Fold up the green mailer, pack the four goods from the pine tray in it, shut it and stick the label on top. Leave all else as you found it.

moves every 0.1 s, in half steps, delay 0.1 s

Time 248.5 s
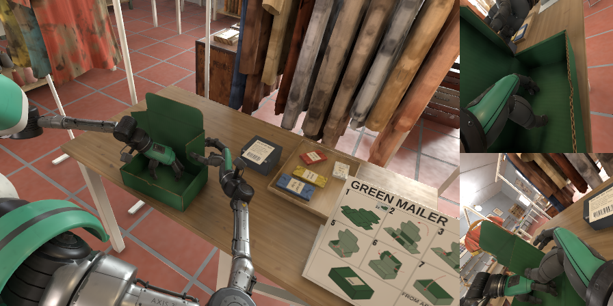C542 R485637412410500544544500590053t516510624i523579624m504578624r490540563l478540556e507627286 L457673411501600500400501494058t516490624i524417625m507417625r491460566l479461560e349630422

R544500477t500506500 L469514549500504502500
R556500474t499506500i500498500m501499500r500500501l500500502 L469514549498504502500t498500500m499501500
R563502471t499505500 L469516549499504504500t496501500
R561502471t500505500l501500501 L469516549499506504500t495502500m499502500
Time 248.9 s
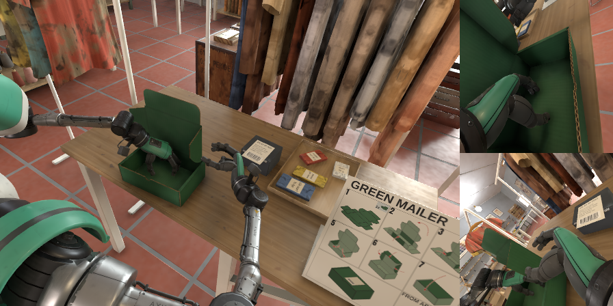C542 R496637406410500544544500590046t515513624i523575626m506575625r490540566l478540558e507625283 L452673419501600499400501493056t521487625i524417625m507416626r491460566l479461560e343630423

R535502483t500504500 L469514549498506502500t493502500
Rt500503500l501499501 L469514549500504502500t493502500m499503501l500501500
L469514549500504502500t494502500
L469514549498506502500t494502500e482494500
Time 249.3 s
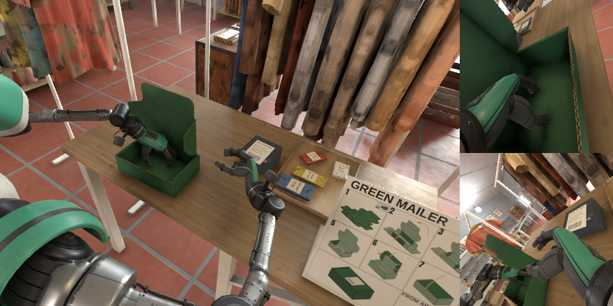C542 R504638402410500544544500590041t515518624i524574625m507575625r490540566l479540559e507623282 L447674427501600499400501498056t519488625i524417625m506416625r491460566l479461560e338629423

L469516547498506502500e484494501
L472508541t496502499m500503500l500499500
L478488523501498504500
L482460504501494504500t499503500i500499500m500502500
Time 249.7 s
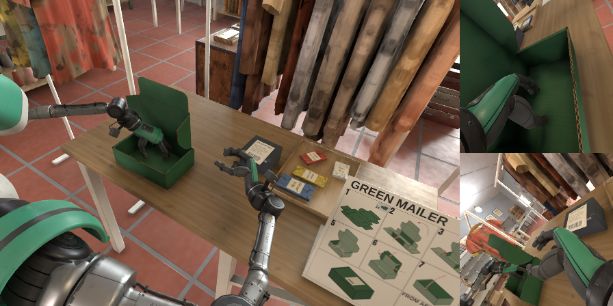C542 R504638402410500544544500590040t515519624i524574625m507575625r490540566l479539560e507624282 L441673437501600499400501502058t513489624i524417625m506416626r491460566l479461560e335628423

R500498500 L479428488t502501500m500499500
L467414480500498500500m500498500
L461408479t502499500m500498500
L464420483e474464501
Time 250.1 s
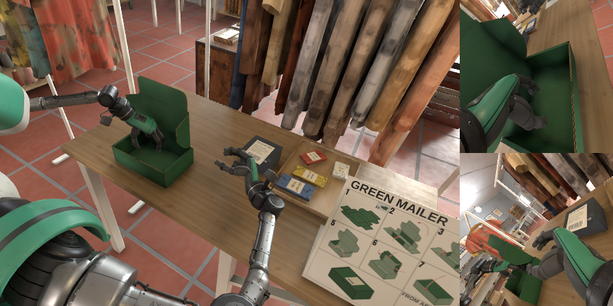C542 R504638402410500544544500590040t515519624i524574625m507575625r490540566l479539560e507623282 L437663437500600500400500499059t513491624i524416625m506418625r491460566l478461560e330623424

L480454490
hold
hold
hold
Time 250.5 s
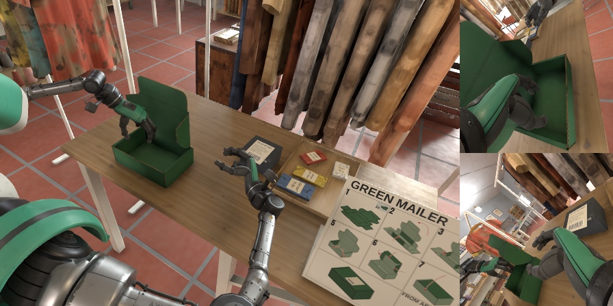C542 R504637402410500544544500590040t515519624i524574625m507575625r490540566l479539560e507623282 L431649434500600500400500499059t514491624i524416625m506416625r491460566l478461560e326618424

hold
hold
R500498498
R500498498 L500498500
hold
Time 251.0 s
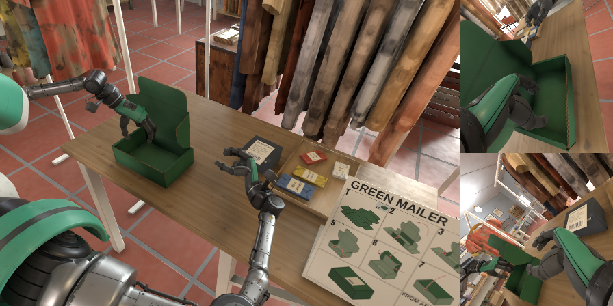C542 R504637402410500544544500590040t515519624i524574625m507575625r490540566l479539560e507623282 L431649434500600499400500499059t514491624i524416625m506416625r491460566l478461560e326618424

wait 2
R498498500
R499496504502502498500
R500488512505506495500
R502480520509512492500
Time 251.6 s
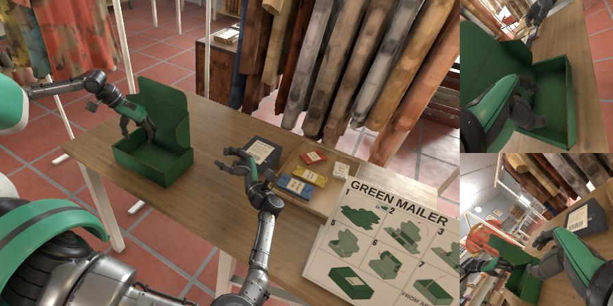C542 R504637402410500544544499590040t515519624i524574625m507575625r490540566l479539560e507623282 L431649434500600499400500499059t514491624i524416625m506416625r491460566l478461560e326618424

R502474528512518489500
R503470532511522485500
R503464536511526483500e503496504
R504460538510528480500e503496504
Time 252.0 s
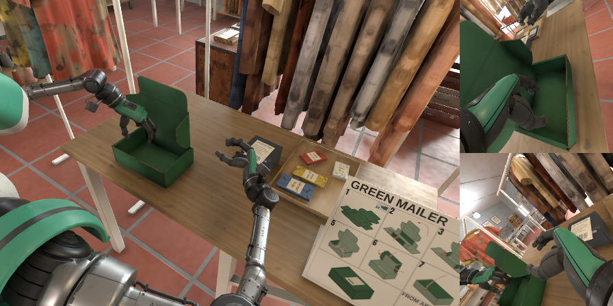C542 R504633408415502553553490584040t515519624i524574625m507575625r490540566l479539560e507624282 L431649434500600499400500499059t514491624i524416625m506416625r491460566l478461560e326618424

R504462538508532478500e501500504
R503462534503534477500e498504502
R500466529497536476500e500502502
R497472523491536475500
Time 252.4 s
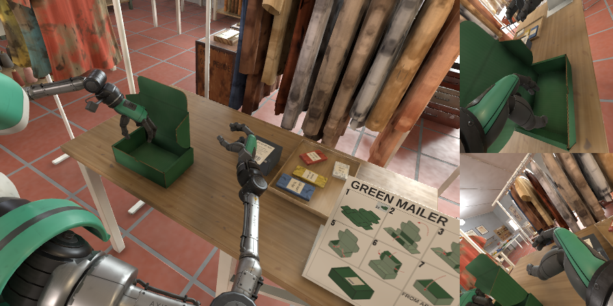C542 R506624418433512573569474567040t515519624i524574625m507575625r490540566l479539560e507623283 L431649434500600499400500499059t514491624i524416625m506416625r491460566l478461560e326618424

R493480518484532473500e501502504
R489486506478528472500e499504504
R481498496470524472500e499504504
R472510485463520469500e501504504
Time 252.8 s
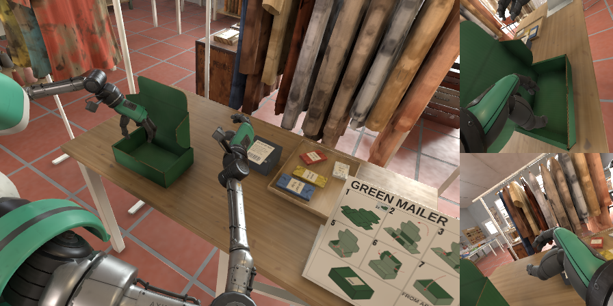C542 R505620422457532584578466553040t515519624i524574625m507575625r490540566l479539560e507624284 L431649434500600499400500499059t514491624i524416625m506416625r491460566l478461560e326618424

R468516474459514470500e501502504
R462522463455508470500e501502504
R458526454451500469500e501502504
R458530443451496469500e499504504 L500500498
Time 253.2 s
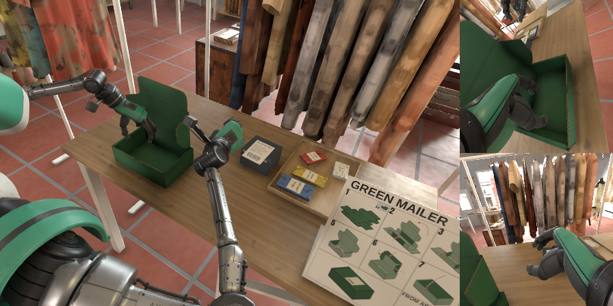C542 R499624416477563574575463555040t515519624i524574625m507575625r490540566l479539560e507624285 L431649434500600499400500499059t514491624i524416625m506416625r491460566l478461560e326618424

R458528437451492471500e500502502
R460526435452488473500e501502504
R464522434454486475500e501502506
R471520437459486478500e501502504
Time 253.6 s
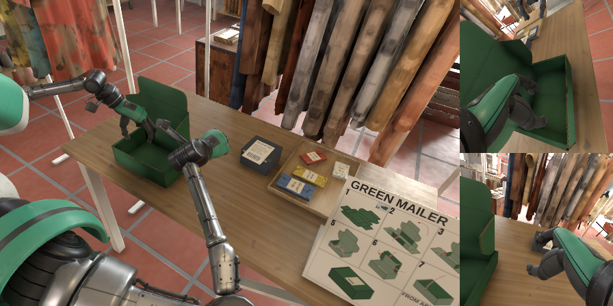C542 R491632401491589545564470571040t515519624i524574625m507575625r490540566l479539560e507625285 L431649433500600499400500499059t514491624i524416625m506416625r491460566l478461560e326618424

R476516442463486481500e501502504
R480512451470488484500e501502504
R486508460477490488500e499502504
R492506471484494491500e499504504
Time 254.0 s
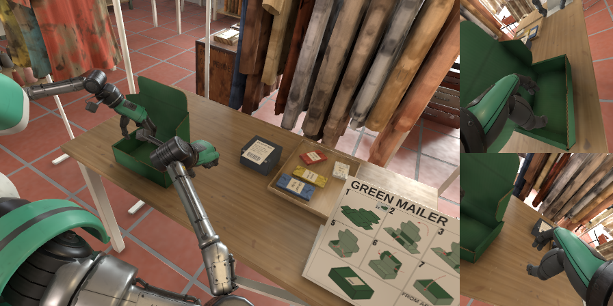C542 R486636389502597522553480582040t515519624i524574625m507575625r490540566l479539560e507625285 L431649433500600499400500499059t514491624i524416625m506416625r491460566l478461560e326618424

R495504485489496496500
R499500494
hold
hold
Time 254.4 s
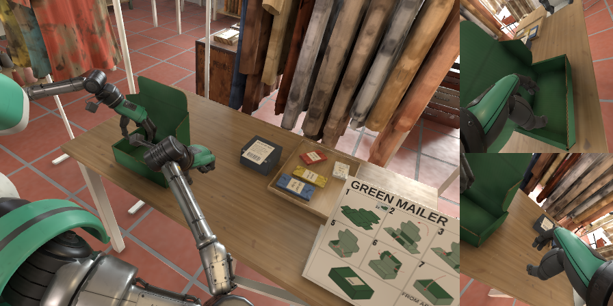C542 R484637383507599512548486586040t515519624i524574625m507575625r490540566l479539560e507625286 L431649433500600499400500499059t514491624i524416625m506416625r491460566l478461560e326618424

hold
R538514486 L454496497500500492500
R574526473 L411492492501500485500
R577526466502500498500 L398490488501500484500
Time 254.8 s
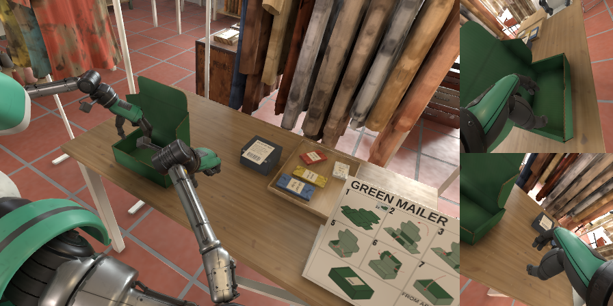C542 R491639381506599512549487586040t515519624i524574625m507575625r490540566l479539560e507622281 L425649434503600500400503499059t514491624i524416625m506416625r491460566l478461560e321619423

R569522469e462336426 L404490489499500484500
R574524471 L431494494500500488500
R586528470 L471500500
R569522476
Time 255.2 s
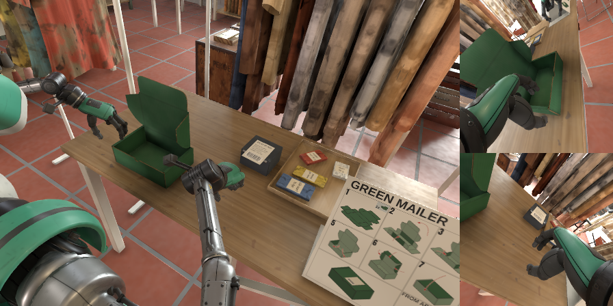C542 R507645375507599512548486586040t515519624i524574625m507575625r490540566l479539560e500592264 L408647431514599501401514498059t514491624i524416625m506416625r491460566l478461560e299616412

R534510487
hold
hold
hold
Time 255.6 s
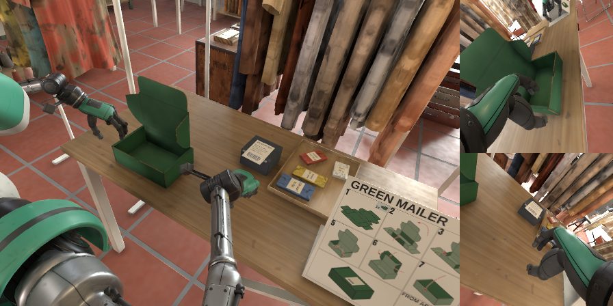C542 R514647372507599512549486586040t515519624i524574625m507575625r490540566l479539560e497586261 L409647432514599500401514499059t514491624i524416625m506416625r491460566l478461560e298616412

hold
B500499501
B501492509
B504479524
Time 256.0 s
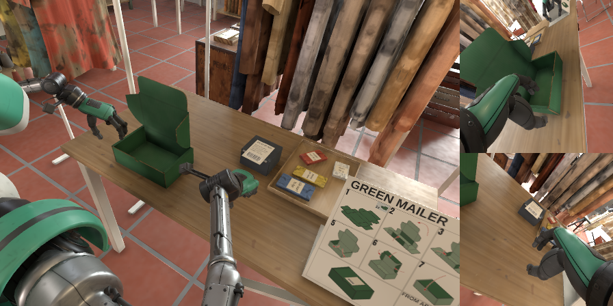C542 R513647373507599512548486586040t515519624i524574625m507575625r490540566l479539560e497586261 L409647432514599500401514498059t514491624i524416625m506416625r491460566l478461560e298616412

B507466538
B509456550
B511448559
B513443564
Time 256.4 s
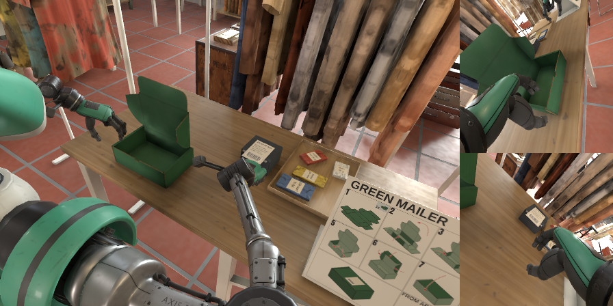C542 R519647382506599513539486591040t515519624i524574625m507575625r490540566l479539560e515586270 L408647430514599502402514488059t514491624i524416625m506416625r491460566l478461560e301616398

B513443566
B512446563
L498500500 B510451555
B508460544
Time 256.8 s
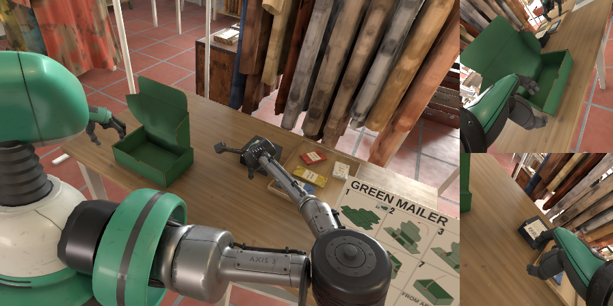C542 R528647403503599514519486597040t515519624i524574625m507575625r490540566l479539560e544586290 L410647426513599505407514467059t514491624i524416625m506416625r491460566l478461560e309616375

B506473531
B503486516
hold
hold
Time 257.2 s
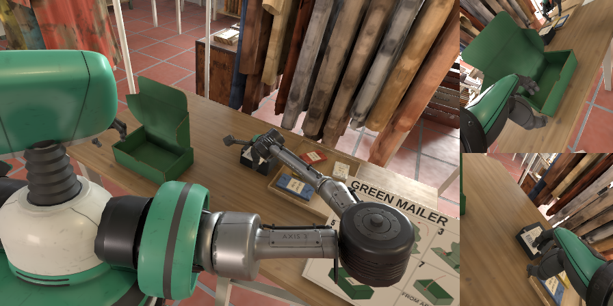C542 R530648412501599514511486598040t515519624i524574625m507575625r490540566l479539560e558586303 L411647425512599505409513460059t514491624i524416625m506416625r491460566l478461560e316616364

hold
hold
hold
hold
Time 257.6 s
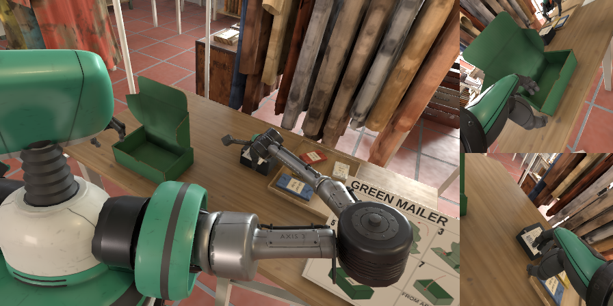C542 R530647412502599514511486598040t515519624i524574625m507575625r490540566l479539560e558586303 L410647425512599506409514460059t514491624i524416625m506416625r491460566l478461560e316616364

hold
hold
hold
R538504498496516501500t500498500i500502500m500501500 L475496519500490500500
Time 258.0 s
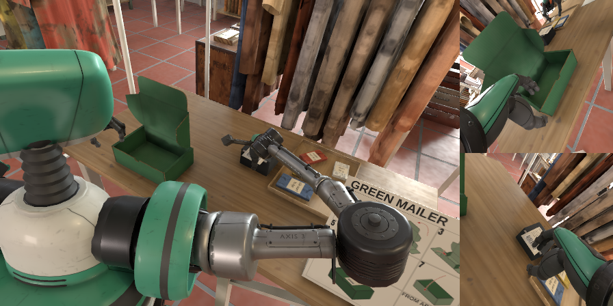C542 R529647412502599514511486598040t515519624i524574625m507575625r490540566l479539560e558586303 L410647425513599506409514460059t514491624i524416625m506416625r491460566l478461560e316616364

R576506495491532504500t500493500i500507500m500507500 L451492539500480500500
R589506494489538504500t500488500i500513500m500513500 L440492545500476500500
R587508494489538504500t500484500i500516500m500516500 L440492547500476500500
R580510494490536502500i500511500 L442492547500476500500
